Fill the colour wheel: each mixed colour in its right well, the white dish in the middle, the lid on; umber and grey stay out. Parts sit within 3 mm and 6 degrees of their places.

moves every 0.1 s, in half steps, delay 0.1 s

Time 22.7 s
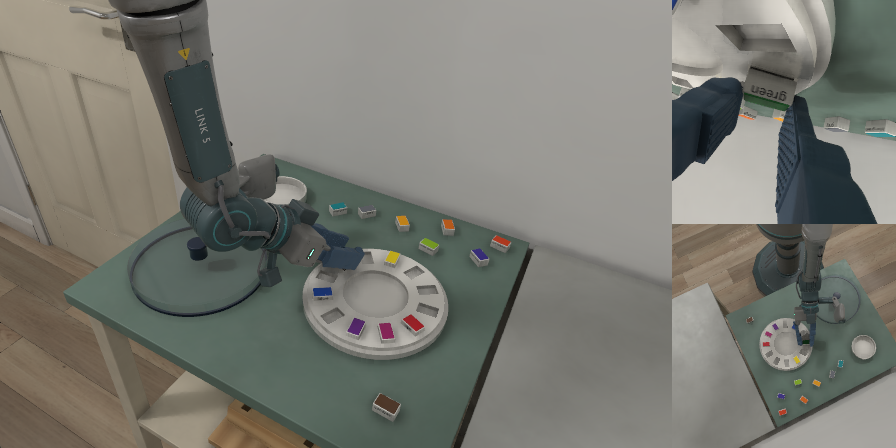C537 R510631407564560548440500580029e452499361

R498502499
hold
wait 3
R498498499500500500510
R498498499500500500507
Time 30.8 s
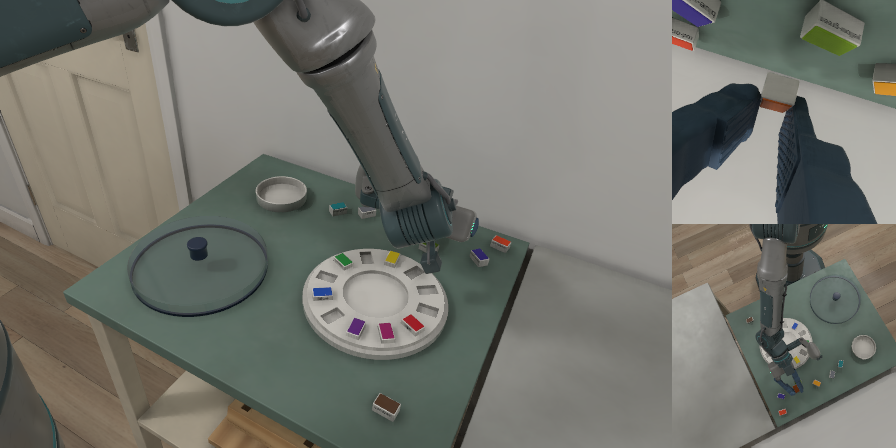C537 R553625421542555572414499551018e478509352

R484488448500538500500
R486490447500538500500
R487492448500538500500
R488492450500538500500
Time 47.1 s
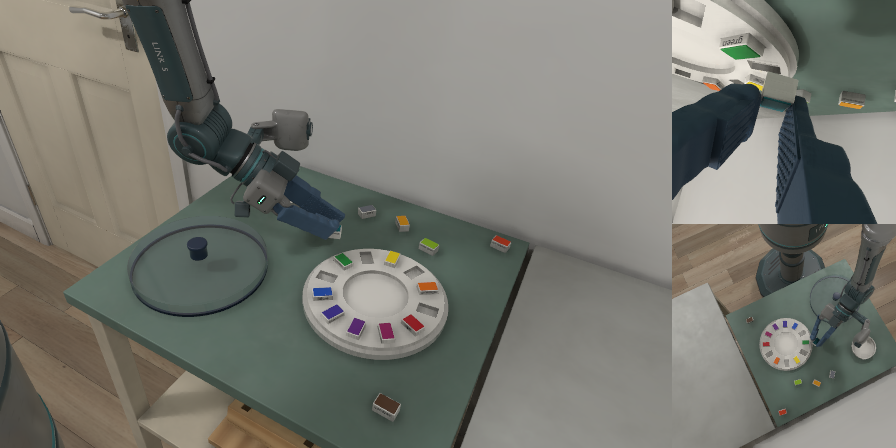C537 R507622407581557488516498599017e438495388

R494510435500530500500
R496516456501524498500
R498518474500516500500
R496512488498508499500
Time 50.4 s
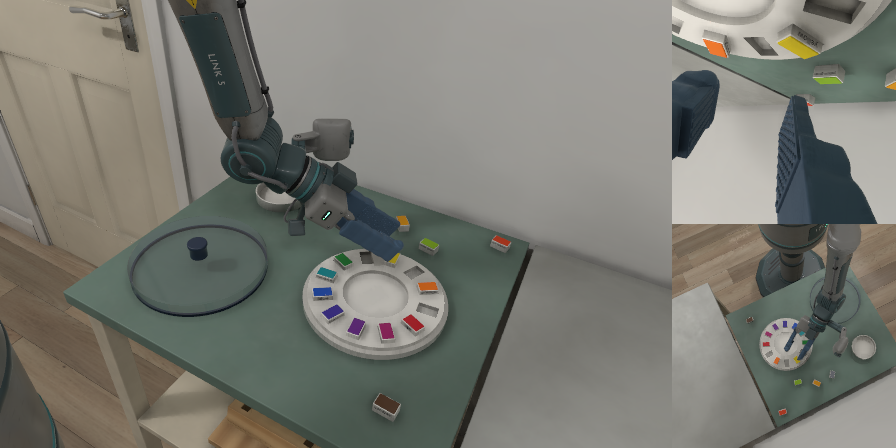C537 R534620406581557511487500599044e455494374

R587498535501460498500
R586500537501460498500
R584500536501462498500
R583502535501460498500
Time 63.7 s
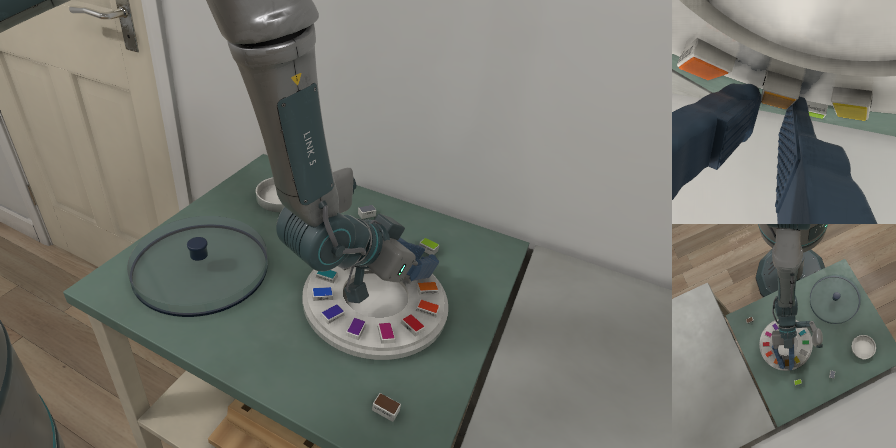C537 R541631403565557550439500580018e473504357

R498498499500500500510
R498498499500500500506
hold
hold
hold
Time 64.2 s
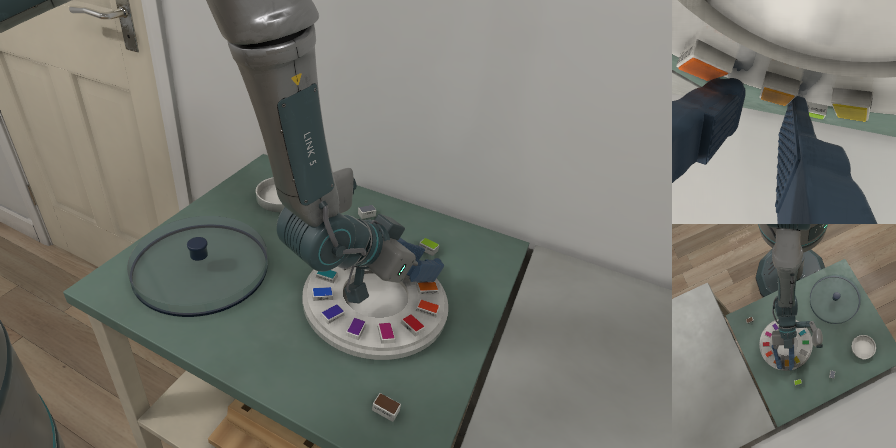C537 R541632403565557550439500580028e473504357

hold
R498492499
R496476499
R497460505
R501460527500490500500
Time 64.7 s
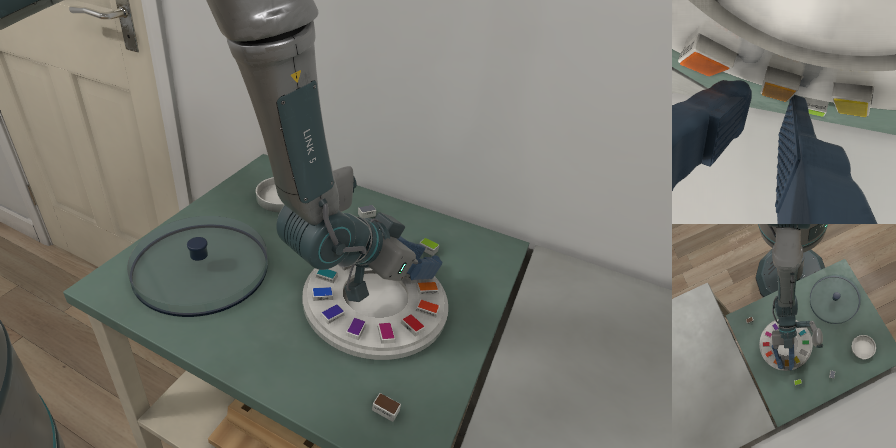C537 R541629403565557550439500580024e472500357

R508472552499480502520
R513490567500474500500
R512504571500474500500
R507518553500480500500
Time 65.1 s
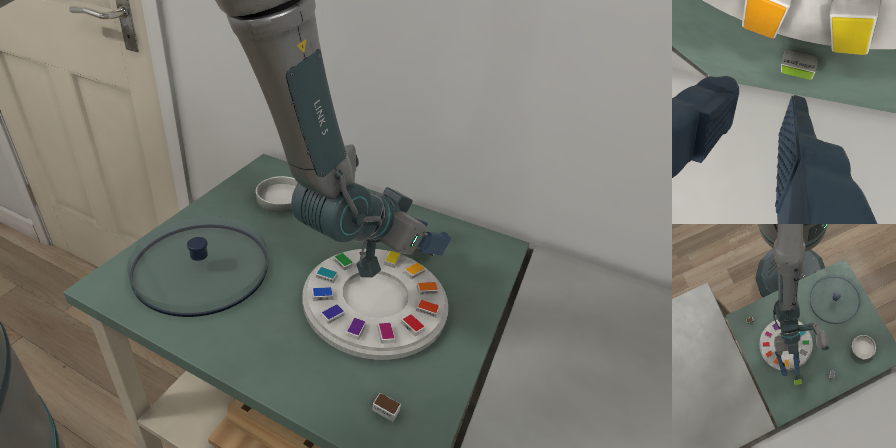C537 R543625415557558558429500570044e472502358

R502520533500486500500
R498512513500492500500
hold
hold
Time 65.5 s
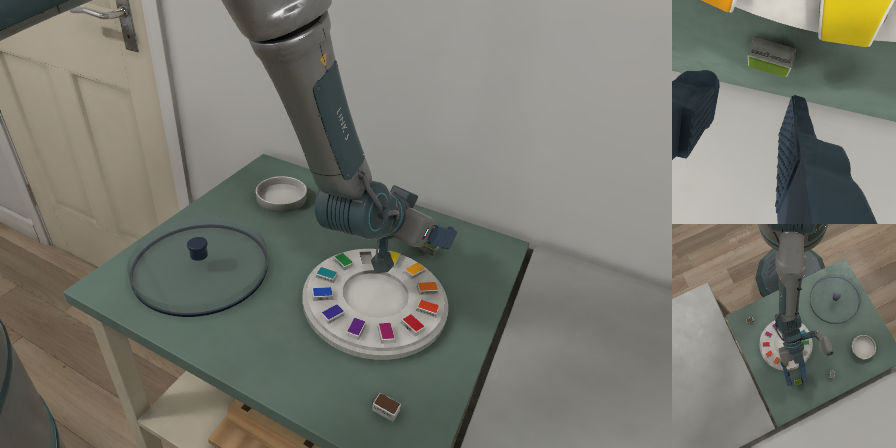C537 R544629421552558563423500564044e473506359

hold
R505518503
R512536511
R510534510
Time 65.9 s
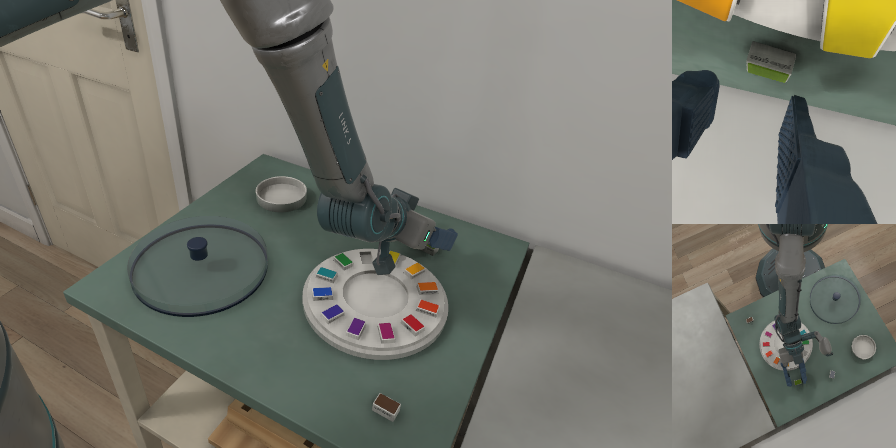C537 R546633422552558563423500564044e474510360

R505514503501500498480
R502500497
R501498496
hold
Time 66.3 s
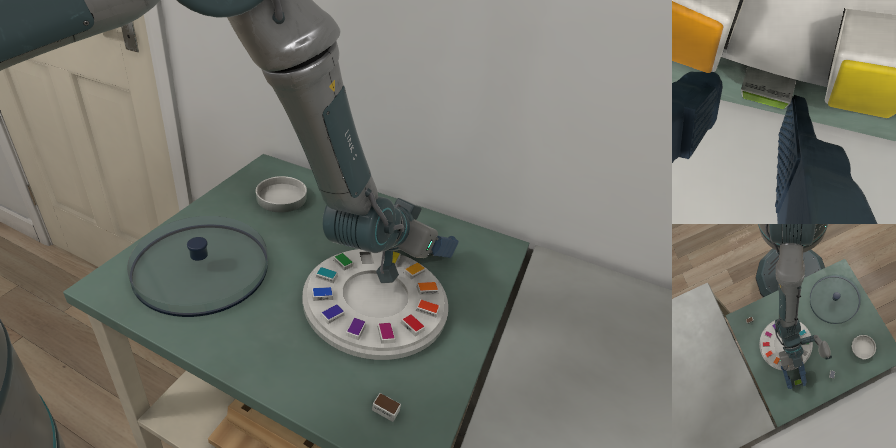C537 R547635423552558563423500564029e475513360

hold
hold
R498498499500502500493
R498498499500500500504
R498498499500500500500
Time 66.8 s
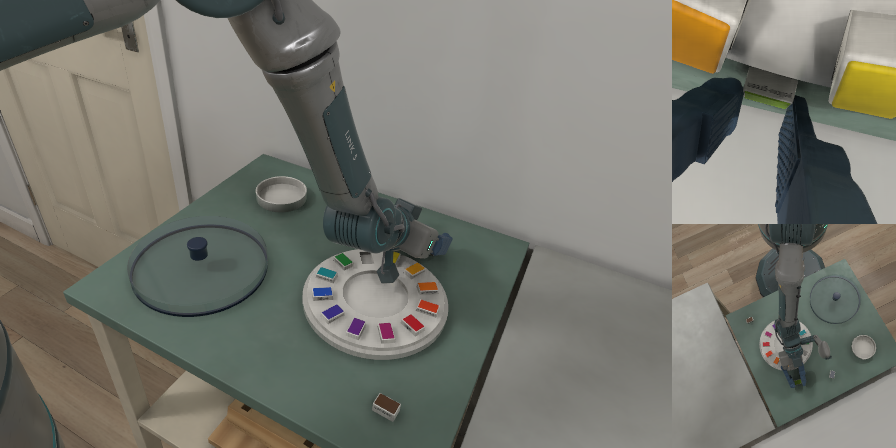C537 R547635423553558563423500564028e475513360

hold
hold
R497486498
R496474499500502500500
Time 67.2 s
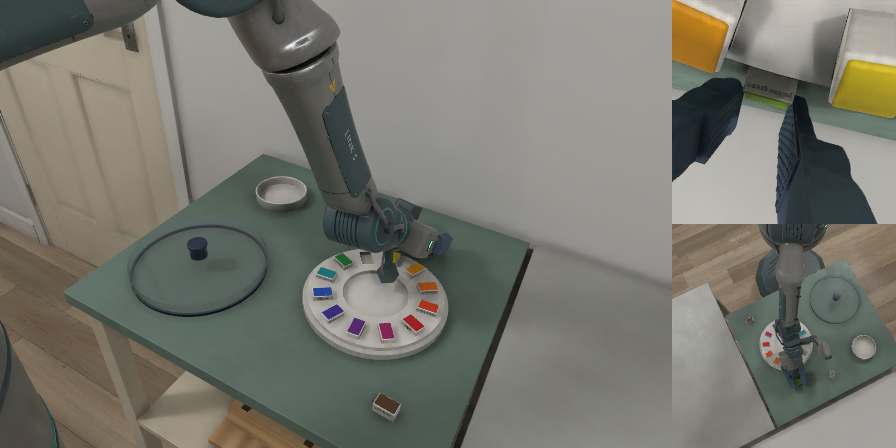C537 R547635423552558563423500564029e475512360

R491464496500510500500
R481464489500522500500
R470468484501530498500
R462474481501532498500
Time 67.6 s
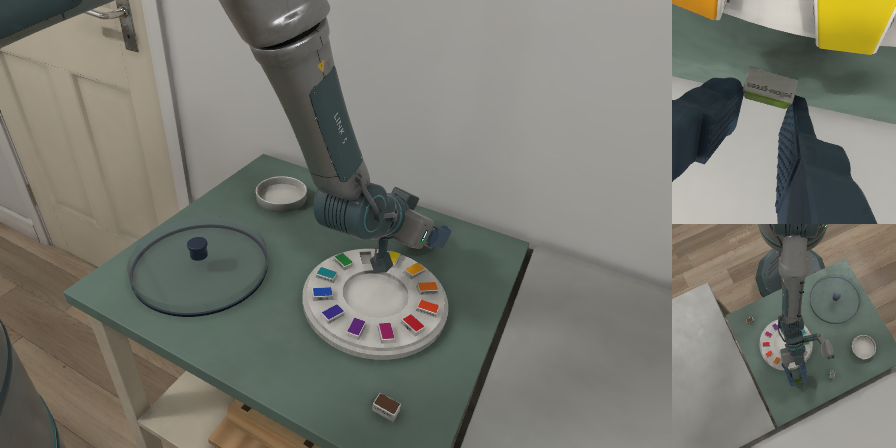C537 R545629421559558557430500572029e470504363

R457480478501534498500
R455482474500534500500
R452486475500534500500
R452486475501536498500
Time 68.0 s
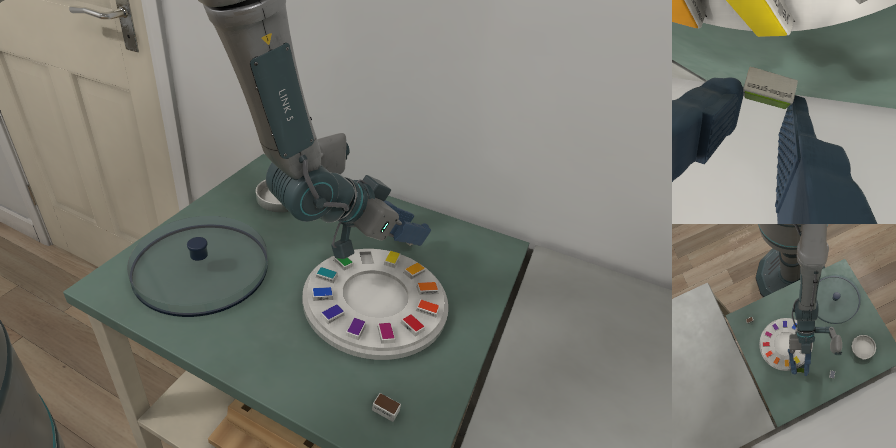C537 R536625417571557542450499586029e462498370

R452490475501536498500
R454492476501534498500
R461498478500532500500
R469504481498530499500
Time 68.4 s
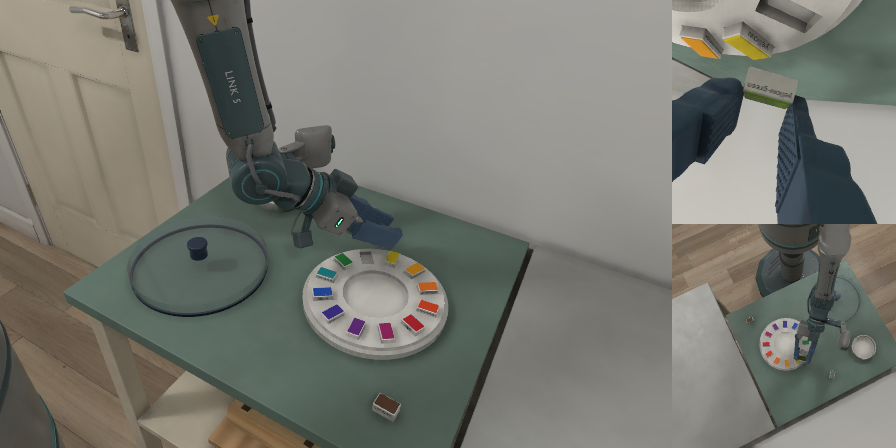C537 R526623412579557524472499596029e454496377

R477510487498522499500
R486512493500516500500
R493506495
hold
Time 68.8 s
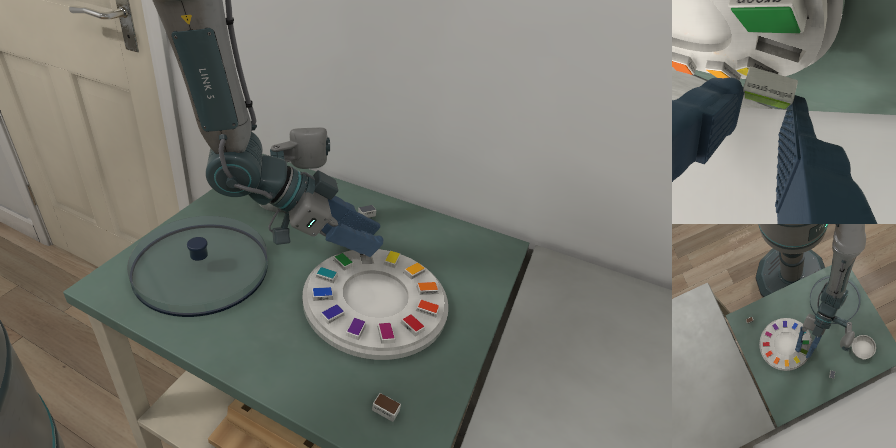C537 R522626410582557511487499599029e451498381

hold
hold
R500508500
R500518500
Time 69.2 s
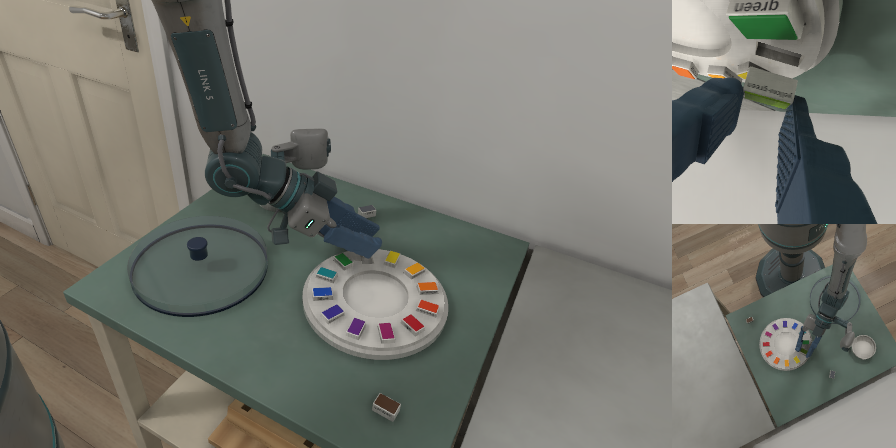C537 R522627410582557511487499599029e451499382

R498518499
R498510499
R497508498
R497510498
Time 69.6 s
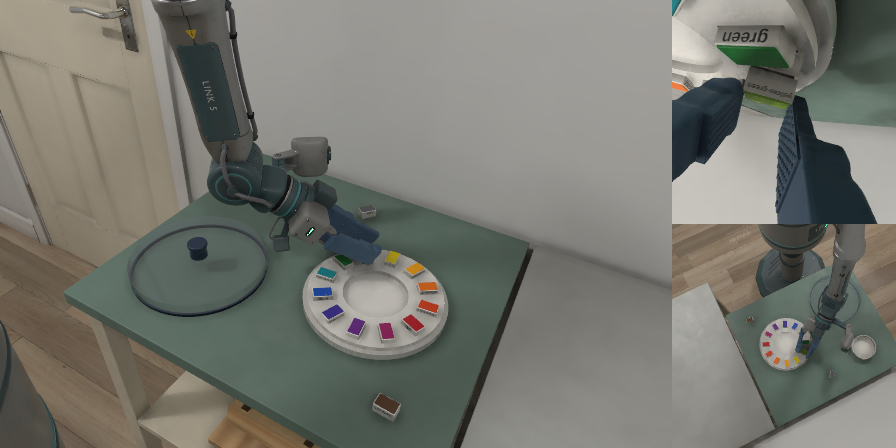C537 R522630410582557511487499599029e452502383

R498506499
hold
hold
hold
hold
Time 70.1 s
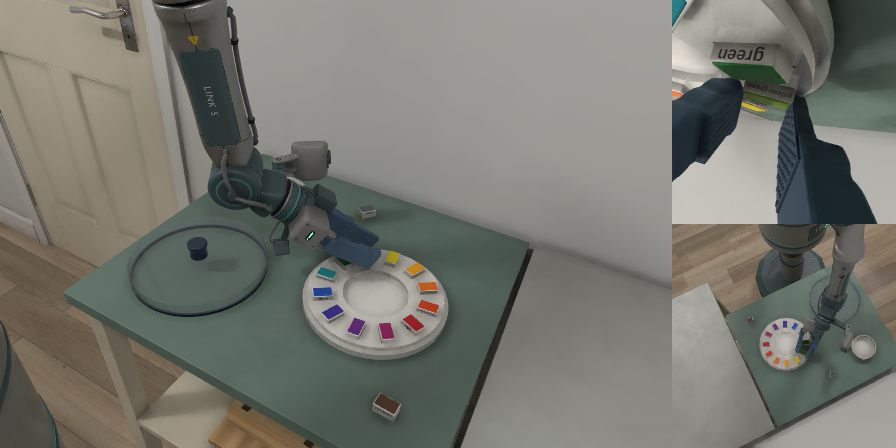C537 R522632410582557511487499599029e452503383

R498496499500500500510
R498496499500500500507
hold
hold
R498494499
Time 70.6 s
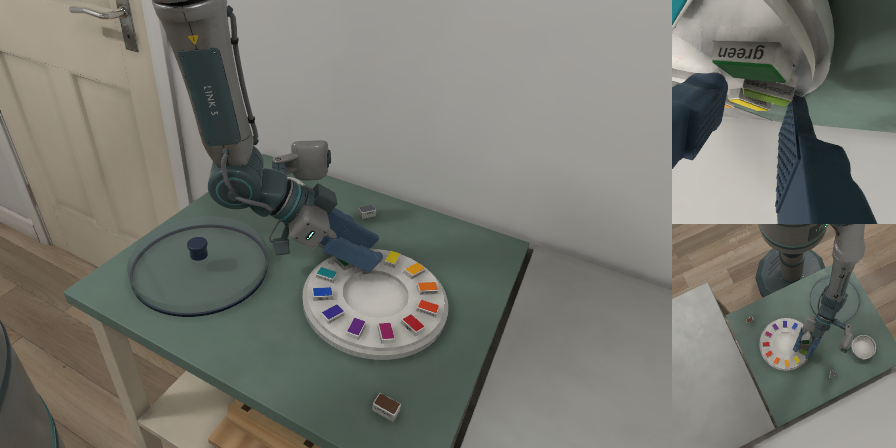C537 R522631410582557511487499599036e452503383

R497478501
R495460504500498500500
R479450520500492500500
R461452539500484500483
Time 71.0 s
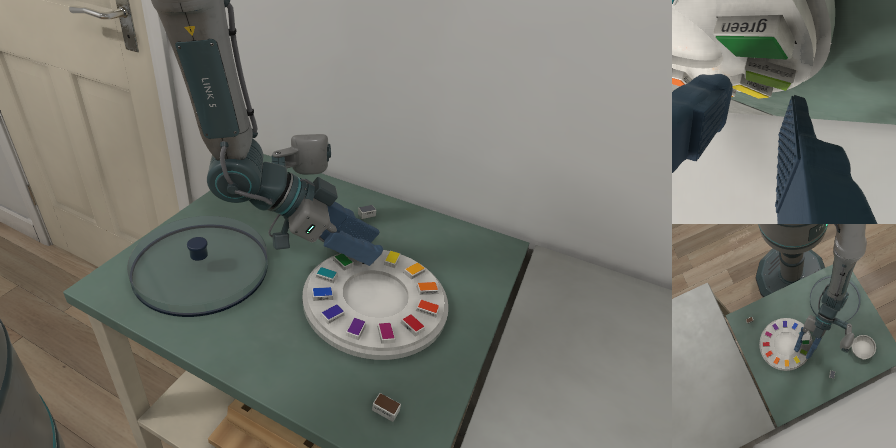C537 R522626411581557512486499599036e450497382

R444464561500480500500
R434478571500480500500
R431488579500480500500
R429494580500480500500
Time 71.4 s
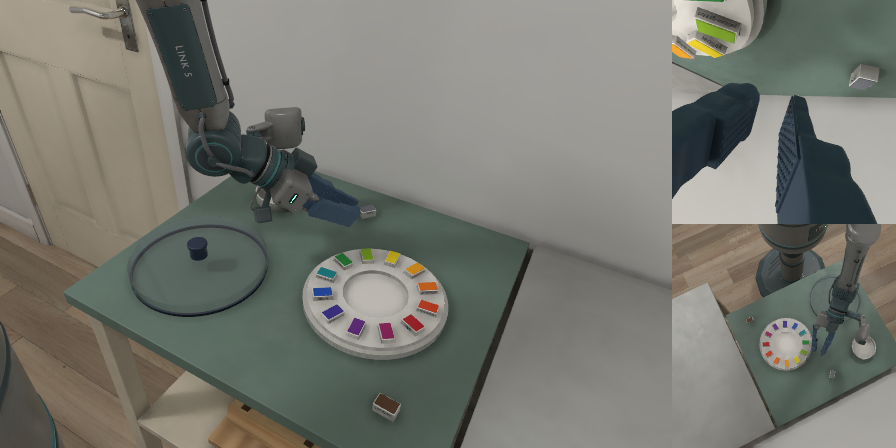C537 R510620424579557523472500596019e440493386

R429498580500480500500
R429500580500480500500
R430500578500480500500
R428502577500480500500
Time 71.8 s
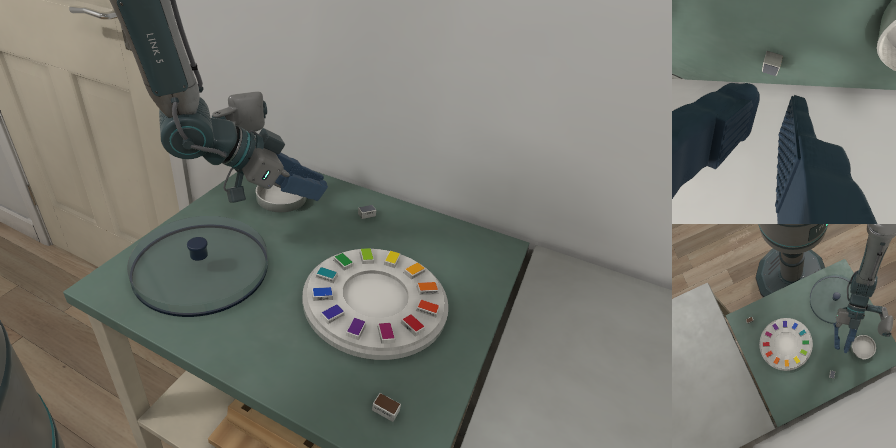C537 R495620442575557534459500591019e431494392

R427506579502480501500
R428510577501480503500
R435514570500480500500
R445520559500480500500
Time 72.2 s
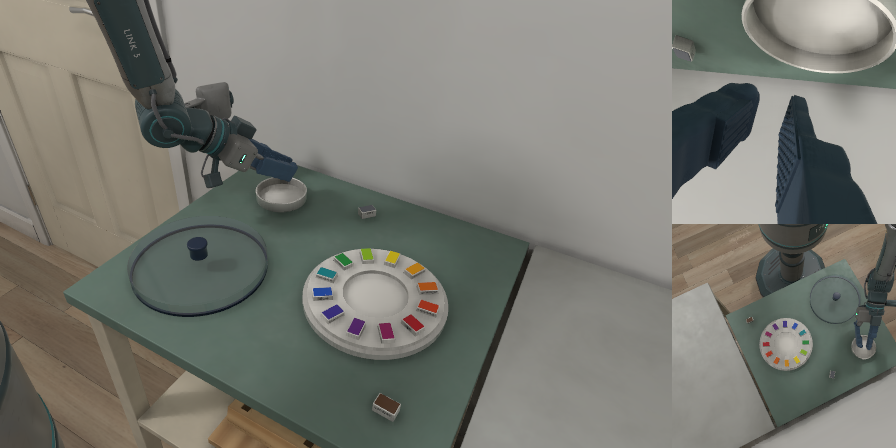C537 R480622459569558544446500584019e422497398

R461526543500482500500
R476526525502488501500
R489516509502492501500
hold
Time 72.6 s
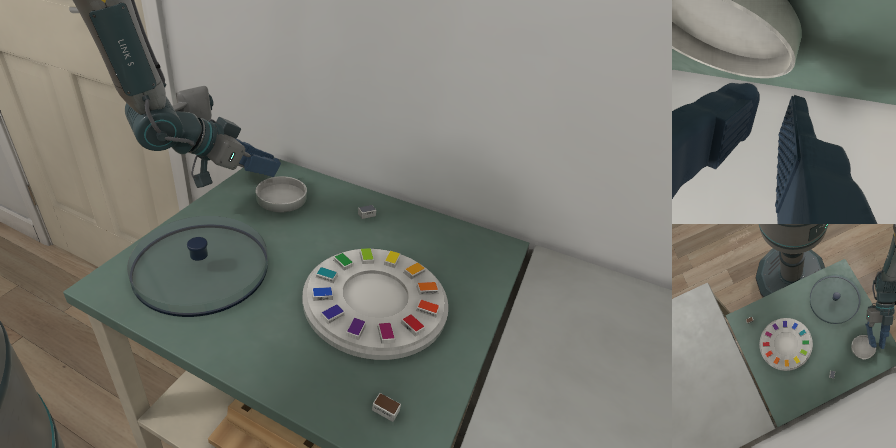C537 R473628467564557551438500578019e420502401

R499498497
hold
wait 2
R501496498
hold
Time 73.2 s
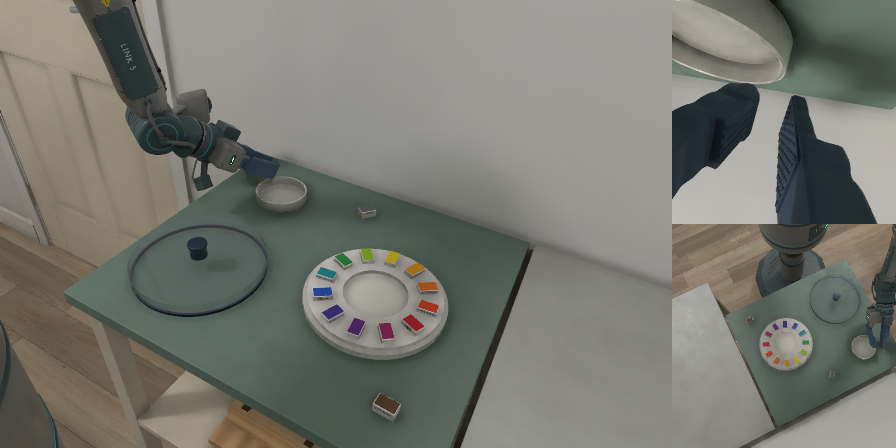C537 R473629467563558552437500578019e421502401

hold
hold
R504508498
R509520497
R511524498
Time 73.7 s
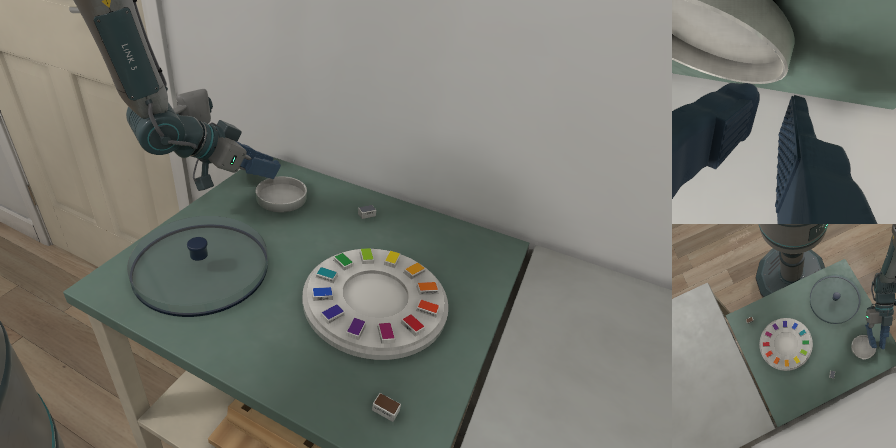C537 R474630467563558552437500578019e422504401

R506520499
R502514497
R501506498500500500481
R502502497
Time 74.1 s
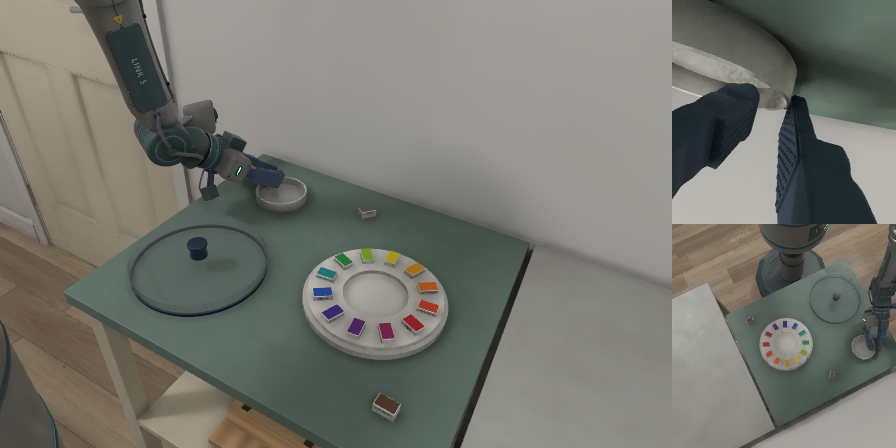C537 R476634467563558552437500578019e423508402

R501498496
hold
hold
hold
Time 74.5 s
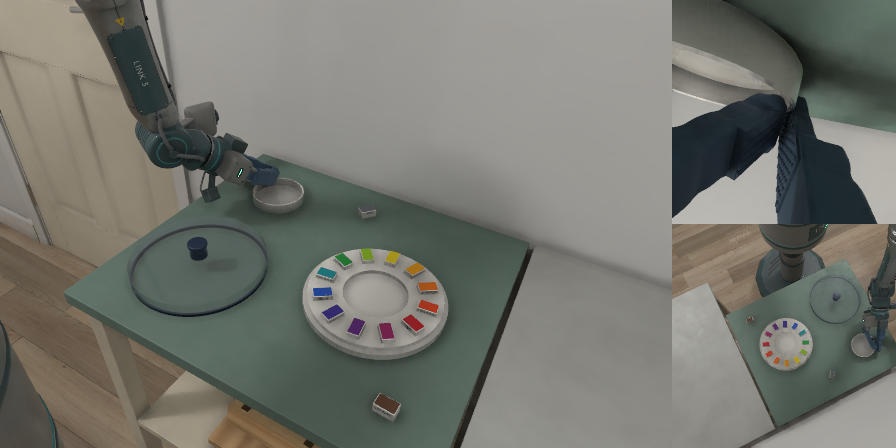C537 R476635466563558552437500578002e424508402

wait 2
R498486499
R502472494
R514456473500502500500
R529450450500504500500
R545456427
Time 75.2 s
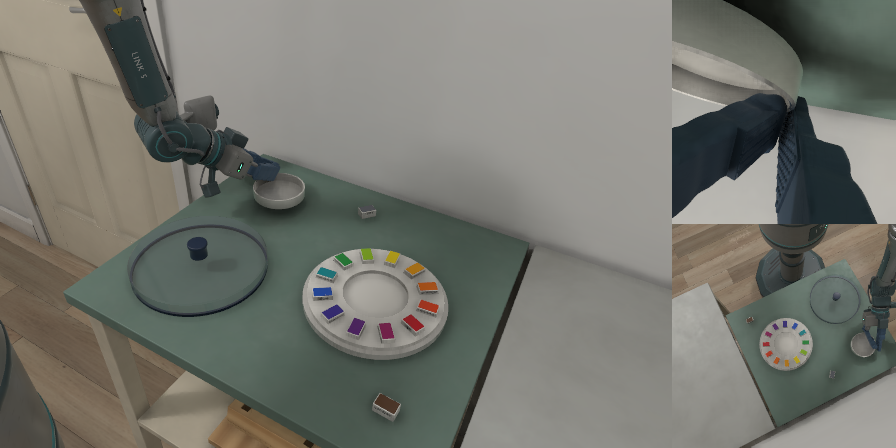C537 R478629463564558551437500578002e425500398

R555468412498504499500
R559478402
R559484402498504499500
R559486402500504500500
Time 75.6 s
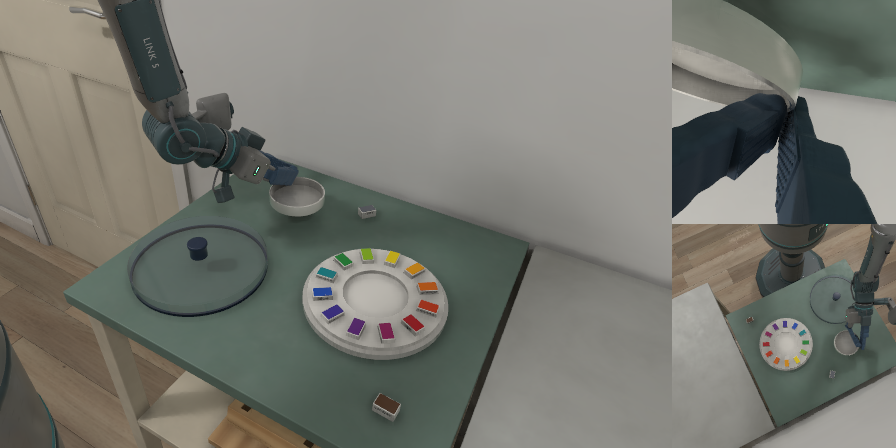C537 R490623444564558550439500579002e437493388

R559488402500504500500
R560490401499504497500
R560492401499504497500
R559496402500504500500
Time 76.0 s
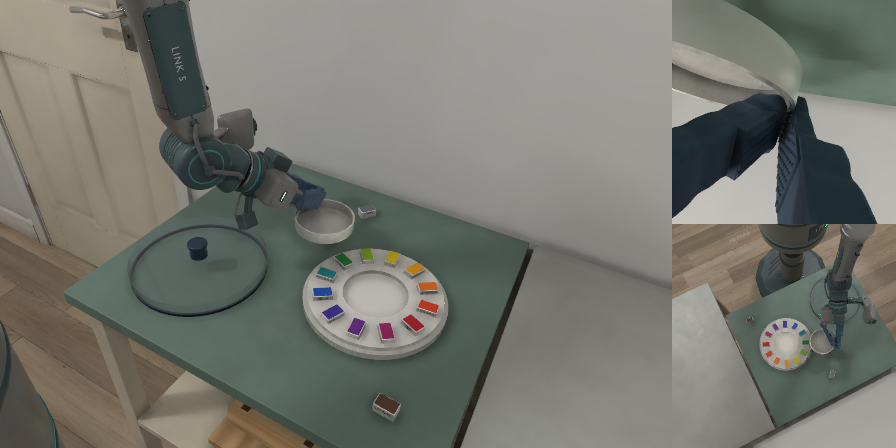C537 R503621424566558549441500580002e449490377

R558498404500504500500
R554506411498506499500
R547512423
R533520445498504499500
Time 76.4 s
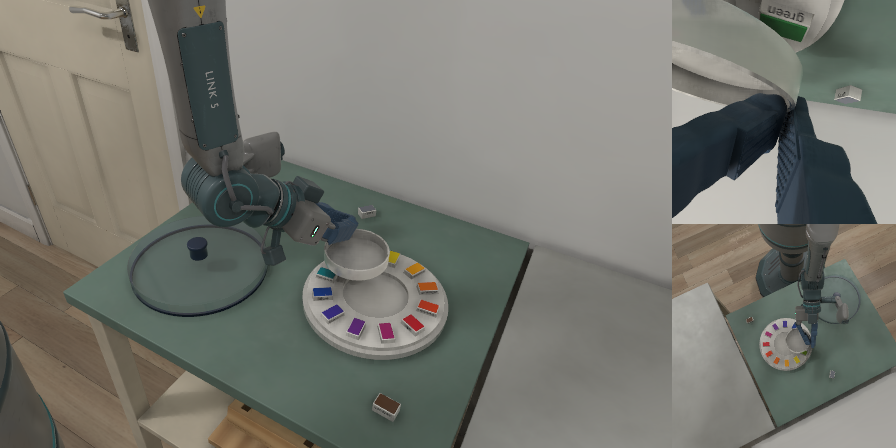C537 R515622405567558547443500582002e461491364

R519524465
R507516483
hold
hold
